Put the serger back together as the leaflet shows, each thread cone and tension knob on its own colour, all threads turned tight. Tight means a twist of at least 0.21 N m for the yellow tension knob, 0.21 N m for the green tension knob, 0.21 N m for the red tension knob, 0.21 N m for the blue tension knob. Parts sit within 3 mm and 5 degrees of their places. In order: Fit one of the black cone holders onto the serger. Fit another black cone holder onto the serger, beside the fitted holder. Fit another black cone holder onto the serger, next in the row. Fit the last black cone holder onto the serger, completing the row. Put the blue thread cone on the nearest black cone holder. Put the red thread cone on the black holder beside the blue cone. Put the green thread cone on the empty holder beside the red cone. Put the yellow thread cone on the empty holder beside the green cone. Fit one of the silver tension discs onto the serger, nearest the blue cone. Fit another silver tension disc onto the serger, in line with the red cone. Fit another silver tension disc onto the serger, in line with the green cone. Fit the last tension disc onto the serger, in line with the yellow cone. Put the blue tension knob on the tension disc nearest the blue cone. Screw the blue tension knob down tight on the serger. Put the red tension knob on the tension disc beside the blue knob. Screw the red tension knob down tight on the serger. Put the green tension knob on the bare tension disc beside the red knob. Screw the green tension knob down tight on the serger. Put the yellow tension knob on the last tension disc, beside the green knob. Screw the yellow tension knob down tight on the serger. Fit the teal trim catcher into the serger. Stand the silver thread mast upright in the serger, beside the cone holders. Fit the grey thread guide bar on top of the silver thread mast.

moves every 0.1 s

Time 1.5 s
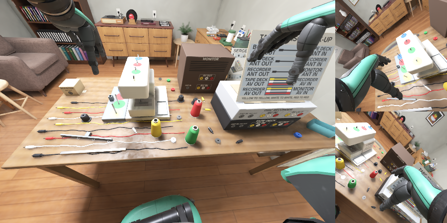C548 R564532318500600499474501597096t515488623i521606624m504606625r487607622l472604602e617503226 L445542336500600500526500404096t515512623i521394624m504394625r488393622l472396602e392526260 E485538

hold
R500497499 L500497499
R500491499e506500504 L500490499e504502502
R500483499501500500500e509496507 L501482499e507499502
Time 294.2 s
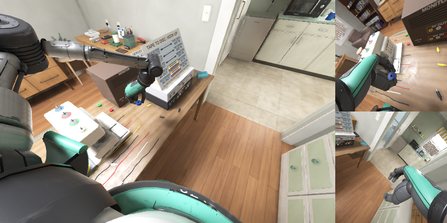C551 R615526265504599513534487593044t516517625i524576625m506576625r490540566l479539559e606528165 L459600348500600500600500496019t515472624i524441625m506435625r490457556l478458551e413523315 E520548

L444497495
L443500495499498501500
L444500495
L444498494500498501500
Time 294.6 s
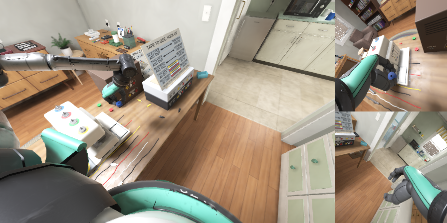C551 R615526265505599513534487593044t516517625i524576625m506576625r490540566l479539559e606528165 L432599345500600499600500498019t515472624i524441625m506435625r490457556l478458551e394526302 E520548

L444496494
L445493494500498501500
L449491495
L467494497
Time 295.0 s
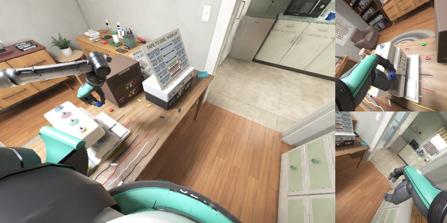C551 R615526265505599513534487593044t516517625i524576625m506576625r490540566l479539559e606528165 L410596343500600499600500501019t515472624i524441625m506435625r490457556l478458551e381533284 E520548

L488498499
hold
Lt501489497i499502499m499509497
hold
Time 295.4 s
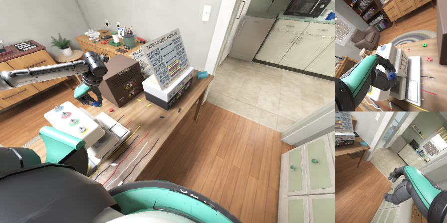C551 R615526265505599512534487593044t516517625i524576625m506576625r490540566l479539559e606527165 L409596343499600499600501500019t515472624i524441625m506435625r490457556l478458551e379534282 E520548

hold
L492498499i499503499m500508497
L482496499500499500500
L470493498
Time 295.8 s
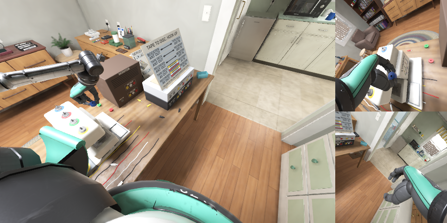C551 R615526265505599512534487593044t516517625i524576625m506576625r490540566l479539559e606528165 L404595343499600499600501501020t516472624i524440625m506435625r490457556l478458551e378535279 E520548

L461491497500499500500
L454490496
L451489496500499501500t500487496i499504499m500509496
L449489496500498501500t500485496i499505499m500510496e495513474
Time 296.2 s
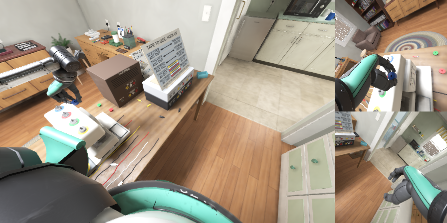C551 R615526265505599513534487593044t516517625i524576625m506576625r490540566l479539559e606528165 L385591342499600499600501502020t516472624i524440625m506435625r490457556l478458551e375539268 E520548

L450489496t500483495i499506498
L453490496500499500500
L457491496
L466493498500499501500i499505499m499511496
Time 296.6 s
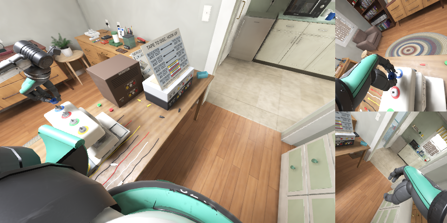C551 R615526265505599513534487593044t516517625i524576625m506576625r490540566l479539559e606528165 L366587340499600499600501504019t515472624i524441625m506435625r490457556l478458551e373543259 E520548

L477495498
L489497499t501486496i499503499m500510496
Lt501489497m500508496
hold
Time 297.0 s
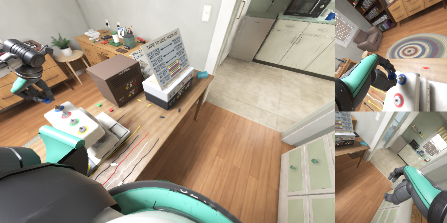C551 R615526265505599512534487593044t516517625i524576625m506576625r490540566l479539559e606528165 L361586340499600499600501504020t515473624i524441625m506436625r490457556l478458551e373543257 E520548

Li500503499
Lt500488497m500508497
L500502502
L501504503499500501500
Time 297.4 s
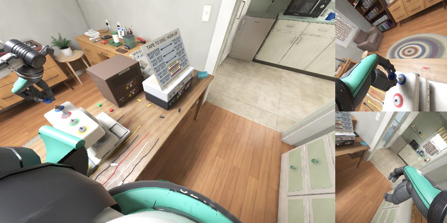C551 R615526265505599513534487593044t516517625i524576625m506576625r490540566l479539559e606528165 L361586340498600499600502504020t515473624i524441625m506436625r490457556l478458551e373542258 E520548

L502508503
L502511503
L501511502
L501508501
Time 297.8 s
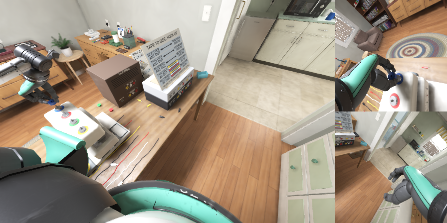C551 R615526265505599512534487593044t516517625i524576625m506576625r490540566l479539559e606527165 L362590341498600498600503504020t515473624i524441625m506436625r490457556l478458551e373542259 E520548

L500504500
hold
L500500500
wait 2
L500501500
L500502500501500499500
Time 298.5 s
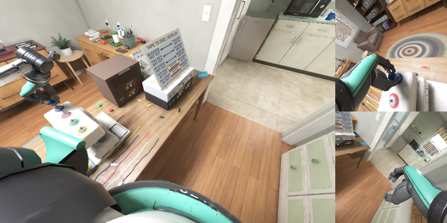C551 R615526265505599512534487593044t516517625i524576625m506576625r490540566l479539559e606528165 L362591341498600498600502504020t515473624i524441625m506436625r490457556l478458551e373542259 E520548

L500504500
L500505500
L500506500
L500506500
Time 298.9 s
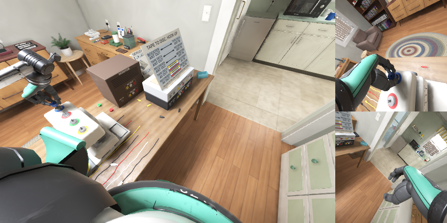C551 R615526265505599513534487593044t516517625i524576625m506576625r490540566l479539559e606528165 L362593341498600499600502504019t515473624i524441625m506436625r490457556l478458551e373542259 E520548

L500506500e500503499
L500504500e501505501
L500502500e500502499
Le500499500
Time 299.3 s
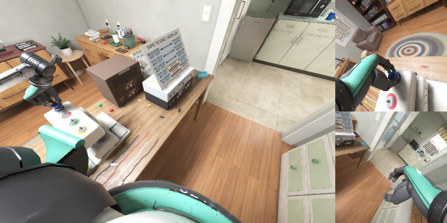C551 R615525265505599513534487593044t516517625i524576625m506576625r490540566l479539559e606528165 L362595341499600499600501505019t515473624i524441625m506435625r490457556l478458551e373543259 E520548

Lt500486496i499503499m500509496
Lt500484496i499504499m500510496
L500501501500501500500t500488497i499503499m500509497
L501500500500508500500
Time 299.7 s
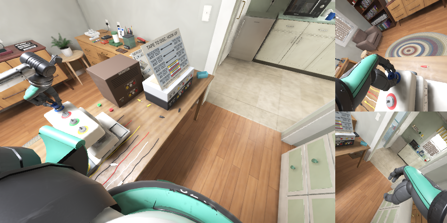C551 R615526265505599513534487593044t516517625i524576625m506576625r490540566l479539559e606528165 L362595341499600499600502504019t515472624i524441625m506435625r490457556l478458551e373543259 E520548

L501500500500517500500t501486497
L501501500499532499500t501485496i499505499m500511496
L502501500499545499500t501486497i499504499m500510496e501509460
L502501499500551500500t501485496i499505499m500511496
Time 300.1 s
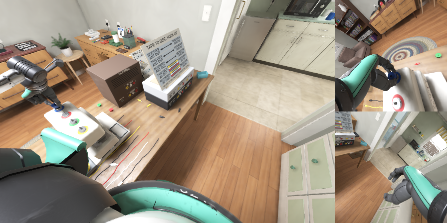C551 R615526265505599512534487593044t516517625i524576625m506576625r490540566l479539559e606527165 L362595341499600498596500471019t515472624i524441625m506435625r490457556l478458551e373545248 E520548

L501501499500552499500t500484495i499505498
L501502498499553499500e505502468
L501502498500552499500
L501501498501550499500e501490487
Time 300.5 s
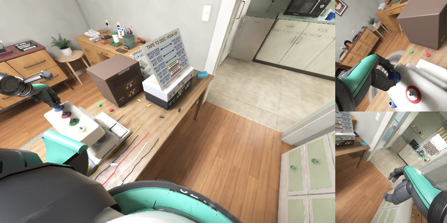C551 R615526265505599512534487593044t516517625i524576625m506576625r490540566l479539559e606528165 L363595340498600497549498413019t515472624i524441625m506436625r490457556l478458551e375545235 E520548

L500501498500548499500e497480498
L500501498500547499500
L499501499500547499500
L499501499500549499500
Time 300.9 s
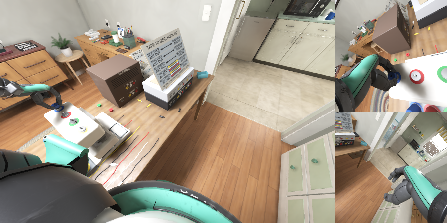C551 R615526265505599513534487593044t516517625i524576625m506576625r490540566l479539559e606528165 L363595339497600498483498402019t515472624i524441625m506436625r490457556l478458551e374542237 E520548

L499501499500551499500e497509535
L499501499499552498500
L499500499499553499500
L499500499499545499500
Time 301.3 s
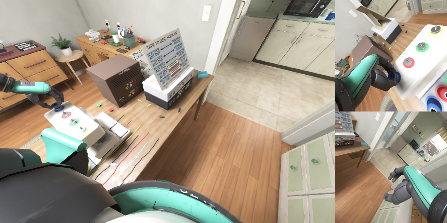C551 R615526265505599513534487593044t516517625i524576625m506576625r490540566l479539559e606528165 L363595338497600499416497446019t516472624i524441625m506436625r490457556l478458551e373543253 E520548

L498500498499531499500
L497500497499518500500t499491498i500502499m500505498
L497500497500509500500t500501500i500501500m500501500
L498501498499504500500i500499500m500500499
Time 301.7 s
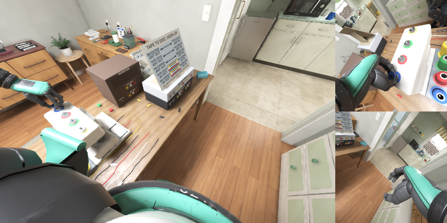C551 R615526265505599512534487593044t516517625i524576625m506576625r490540566l479539559e606527165 L362595337498600500403498475020t516472624i524440625m505435625r490457556l478458551e373540261 E520548

Lt500502500i500499500m500499500
Lt500502500i500498500m500499500
Lt500503500i500498500m500498500
L499500499500500500500t500505500i500489500m500495500r500502504l501502502
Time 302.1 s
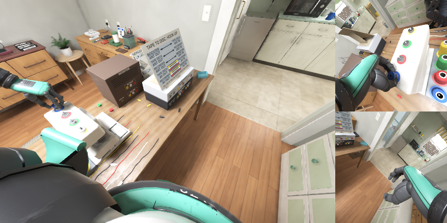C551 R615526265505599512534487593044t516517625i524576625m506576625r490540566l479539559e606527165 L362596337498600499403498476025t516475624i524438625m505432625r490457556l478458551e374540262 E520548

Lm501494500r500501503l501502503
Li500493500m501495500r500502507l501502506
Lt499501500m501499500r500500504
L501500501500496500500i499499500r500500504l500501503
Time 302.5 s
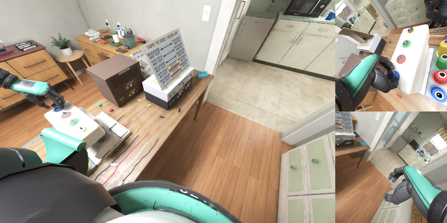C551 R615526265505599512534487593044t516517625i524576625m506576625r490540566l479539559e606527165 L362596337498600499403498477037t516479624i524428625m506426625r490459562l479461557e374540262 E520548

L501499503500488500500r500500502l500500502
L500499504500475499500r500500502l500500502
L500500503500459499500e499513461
L500500501500447499500r500501501
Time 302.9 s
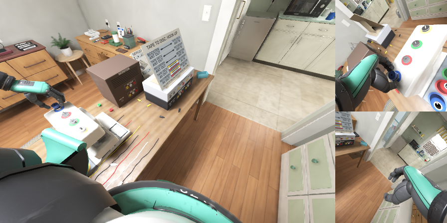C551 R615526265505599512534487593044t516517625i524576625m506576625r490540566l479539559e606527165 L362596338498600499412498452037t515479624i523427625m506427625r490459564l479461559e373542253 E520548

L501499500501443499500r500501501
L501499500502446499500
L501499501502451500500e504491467
L501499502501455500500r500500501
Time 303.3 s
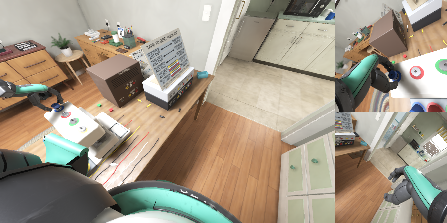C551 R615526265505599513534487593044t516517625i524576625m506576625r490540566l479539559e606527165 L362596339500600499480499402037t515479624i523427625m507427625r490460565l479461559e374541236 E520548

L501499502501457500500e501485488
L501500501500458500500e500493496
Re501501502 L500500501500457500500
L499500502500453501500
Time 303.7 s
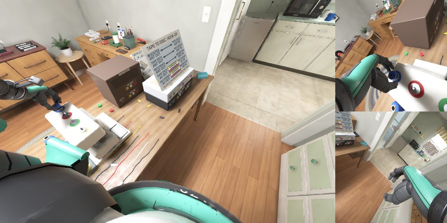C551 R615526265505599512534487593044t516517625i524576625m506576625r490540566l479539559e606528165 L363596340501600500540500408037t515479624i523427625m507427625r490460566l479461559e374539233 E520548

L499500502500449501500
L499498502500446500500e494501534
L499500501499445500500
L498500501499444500500
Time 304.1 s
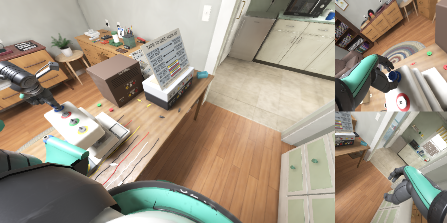C551 R615526265505599513534487593044t516517625i524576625m506576625r490540566l479539559e606528165 L362595340501600501592499462037t515479624i523427625m507427625r490460566l479461559e372538245 E520548

L498499501499445500500t500498500i500502500m500503500
L499499500498458501500t500496500i500504500m500505500
L500499500498473501500t500496500i500504500m500505500
L500500499499487500500t500496500i500504500m500505500
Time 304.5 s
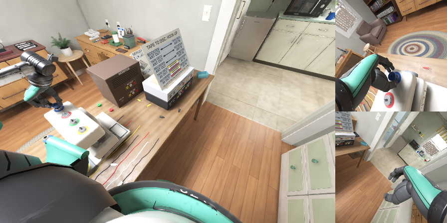C551 R615526265505599512534487593044t516517625i524576625m506576625r490540566l479539559e606528165 L361595340500600501598500522030t515476624i523431625m506432625r490460566l479461559e373536261 E520548

Lt500497500i500504500m500505500
Lt500496500i500504500m500505500
L500499500499500500500t500501500i500504500m500502500
Li500504500m500499500
